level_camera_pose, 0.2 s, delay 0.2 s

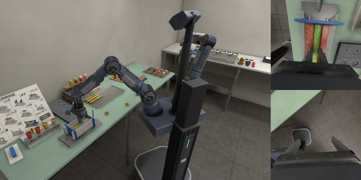R 501 573 1570, 0 100 0, 90 0 44, 110. L -360 808 908, 1 100 1, -81 0 58, 20. Base. Camera 888, 2 50 86, 100 -3 0
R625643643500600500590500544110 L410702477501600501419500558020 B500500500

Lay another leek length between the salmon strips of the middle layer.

L410704477500600500419500558000
